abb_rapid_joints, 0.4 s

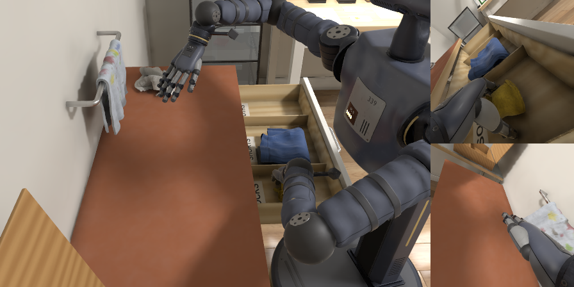R joints 71 82 -59 114 99 -66 -10, 473 -329 902, 1 0 -100, 76 65 0, 29, tips 55 104 74, 27 144 97, 4 153 102, -18 145 98, -40 123 85. L joints 74 13 -118 120 46 -37 21, 229 -87 636, 0 0 -100, 22 97 0, 94, tips 15 7 124, 21 -101 126, 4 -102 125, -12 -102 122, -28 -101 104. Torso joints 538. Base. Camera 671 697 1550, -20 -75 -63, -97 25 0
T_ROB_R: MoveAbsJ [71.5,81.8,-58.8,113.7,98.5,-66.0,-9.5], vmax, fine, tool0;
T_ROB_R: g_MoveTo 29.4;
T_ROB_R: Set_thumb [55.3,103.9,74.3];
T_ROB_R: Set_index [26.9,143.8,96.7];
T_ROB_R: Set_middle [4.3,152.9,101.9];
T_ROB_R: Set_ring [-17.8,144.5,97.5];
T_ROB_R: Set_little [-39.9,123.1,85.2];
T_ROB_L: MoveAbsJ [73.6,12.7,-118.3,119.6,46.2,-36.5,20.9], vmax, fine, tool0;
T_ROB_L: g_MoveTo 93.6;
T_ROB_L: Set_thumb [14.6,7.5,124.2];
T_ROB_L: Set_index [20.7,-100.7,125.9];
T_ROB_L: Set_middle [4.2,-101.6,125.1];
T_ROB_L: Set_ring [-12.5,-102.1,121.5];
T_ROB_L: Set_little [-28.0,-101.0,104.1];
Set_torso [537.5];
Set_base [0.0,0.0,0.0];

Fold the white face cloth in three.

T_ROB_R: Set_thumb [55.0,104.0,74.1];
T_ROB_R: Set_index [26.7,143.4,97.1];
T_ROB_R: Set_middle [4.1,153.6,101.7];
T_ROB_R: Set_ring [-17.7,144.5,97.5];
T_ROB_R: Set_little [-39.8,122.8,85.0];
T_ROB_L: MoveAbsJ [73.6,12.4,-118.1,119.5,46.3,-36.7,21.0], vmax, fine, tool0;
T_ROB_L: g_MoveTo 94.2;
T_ROB_L: Set_thumb [14.8,7.4,124.5];
T_ROB_L: Set_index [20.9,-101.9,125.1];
T_ROB_L: Set_middle [4.3,-101.9,125.4];
T_ROB_L: Set_ring [-12.4,-102.2,121.5];
T_ROB_L: Set_little [-28.5,-100.8,104.6];
